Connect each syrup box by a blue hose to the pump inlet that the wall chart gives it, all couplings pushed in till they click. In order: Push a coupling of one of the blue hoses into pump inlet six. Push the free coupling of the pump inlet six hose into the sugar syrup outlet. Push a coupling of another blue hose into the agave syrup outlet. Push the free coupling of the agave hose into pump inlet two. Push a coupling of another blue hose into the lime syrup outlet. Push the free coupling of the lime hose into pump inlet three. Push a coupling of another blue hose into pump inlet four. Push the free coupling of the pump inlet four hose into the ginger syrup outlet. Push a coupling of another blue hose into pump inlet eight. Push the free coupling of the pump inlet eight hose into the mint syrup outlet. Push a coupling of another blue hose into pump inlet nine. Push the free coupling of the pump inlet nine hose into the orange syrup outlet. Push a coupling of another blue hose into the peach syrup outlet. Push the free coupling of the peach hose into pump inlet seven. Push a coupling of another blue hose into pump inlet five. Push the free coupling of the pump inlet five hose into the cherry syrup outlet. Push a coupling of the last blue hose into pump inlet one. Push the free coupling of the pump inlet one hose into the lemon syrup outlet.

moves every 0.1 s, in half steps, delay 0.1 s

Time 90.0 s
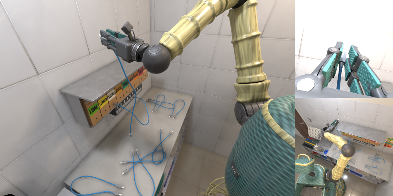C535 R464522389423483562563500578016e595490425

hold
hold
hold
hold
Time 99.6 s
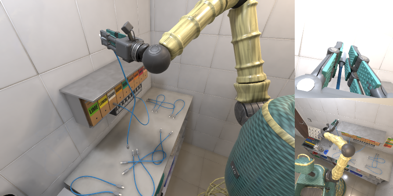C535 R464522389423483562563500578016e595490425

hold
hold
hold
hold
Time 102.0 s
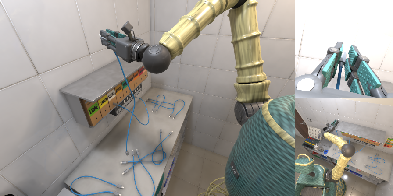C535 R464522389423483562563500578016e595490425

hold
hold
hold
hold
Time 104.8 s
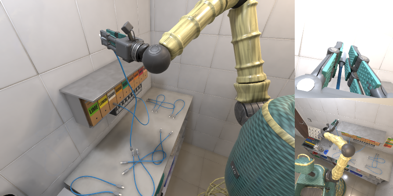C535 R464522389423483562563500578016e595490425

hold
R503500497e495506511
R509502495e490514522
R515506491e486520531
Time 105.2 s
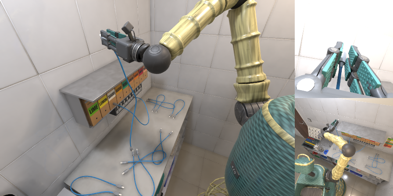C535 R465523389423483562563500578016e594491427

R524514487501500498500e479528541
R544542476500500487500e468544565
R561572468500498471500e476540557
R551598480498496453500e484536550
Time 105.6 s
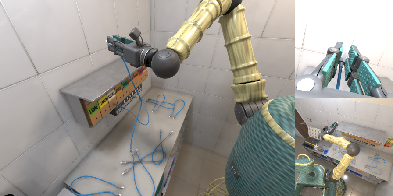C535 R474532384422492562562493578016e589499438

R535612492493496439500e472548560
R517622512486494441500e473560569
R505630533480490449500e485564575
R506628553471488462500e506582597
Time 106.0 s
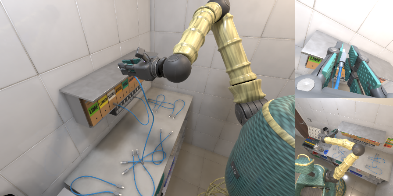C535 R479557386423529556551477583016e585510452

R514614566464488477500e525604617
R517598569461488489500e542616620
R513584568463488494500e554620613
R512578565467490496500e559626602
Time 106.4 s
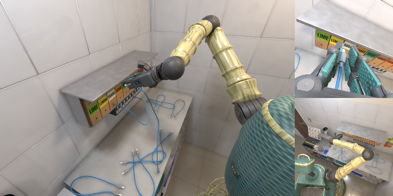C535 R481580401423551538542496591016e593534477

R515578564469492495500e561632592
R516578565469494495500
R516588571470498493500
R515602577475502488500
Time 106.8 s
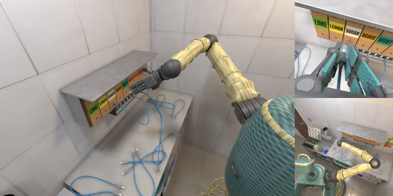C535 R485598416423561522538515591016e606563495

R503608579485508489500
R486604577501512494500
R470590570515512500500e494538508
R455568561524510509500e476514500
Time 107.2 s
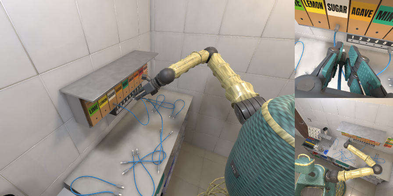C535 R482620433428564525544516588016e612580500

R447546548527506517500e469498497
R445530539529502522500e464482492
R448518531528500521500
R452510522522498519500
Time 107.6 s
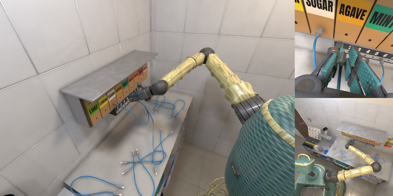C535 R471629443421548538546504589016e605578499

R463504514517498516500
R474500508510498511500
R486498502506500507500
hold
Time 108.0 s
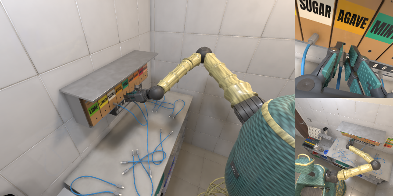C535 R465630446417538541545501589016e601577498

hold
hold
hold
R500498500
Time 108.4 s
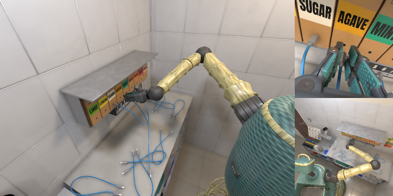C535 R465630446417537541545501589016e600577498

hold
hold
hold
hold
hold
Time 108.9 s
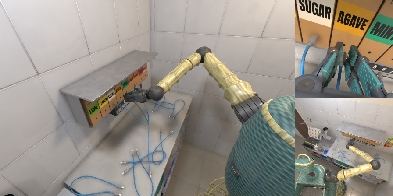C535 R465630446417537541545500589016e601577498

hold
R488498501
R479500503
R478500505
R482498505
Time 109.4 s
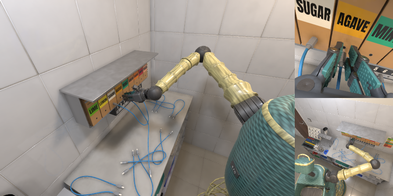C535 R461630447417537542545500589016e598575497

R486498507
R489498506
R493498501
hold
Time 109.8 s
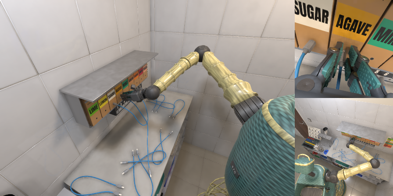C535 R459630448417538541545500589016e597574496

hold
R484500506
R473500512
R470500513
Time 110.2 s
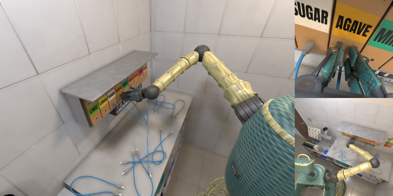C535 R458630449417538541545500589016e596573496

R470500513
R472500513
R472500513
hold
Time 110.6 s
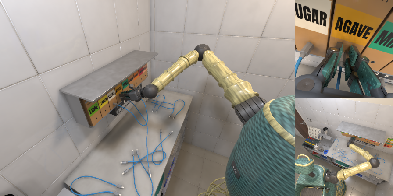C535 R457630449418540541545500589016e595572495

R474500512
R483500508
R492500503
R498500499e503514503
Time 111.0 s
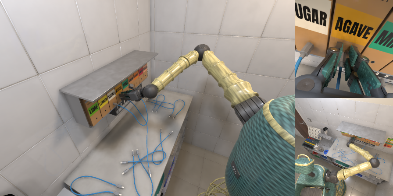C535 R457630449418539541545500589016e595573496

R501500498
hold
R500498496
hold
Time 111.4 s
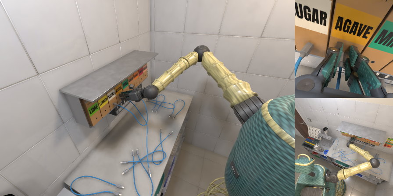C535 R457630449417538541545500589016e596574496

hold
R502498496502500501526
hold
hold
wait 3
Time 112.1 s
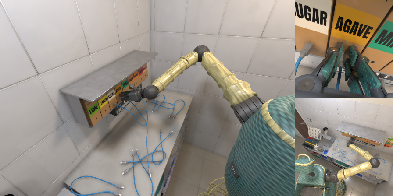C535 R457630449417537542545500589016e596574496

hold
hold
R498500499
hold
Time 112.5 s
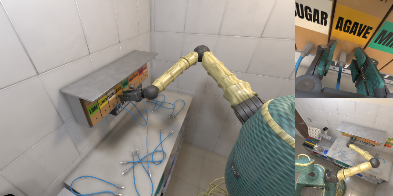C535 R457630449417537542545500589042e596574496

R506496496
R518492490
R534486483
R549478474
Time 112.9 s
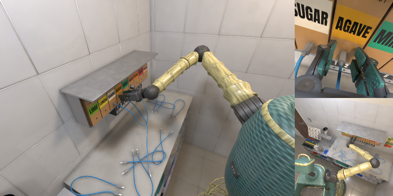C535 R460629448417537542545500589042e598575497

R551486462502488496500
R539506443505468489500
R527530427505452485500
R519550412499442484500e540544514
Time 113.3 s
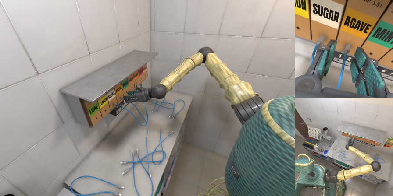C535 R469628438413540529530496595042e608580499

R514560407495438487500
R512564411491440491500
R514562416489444495500
R514558421488446497500
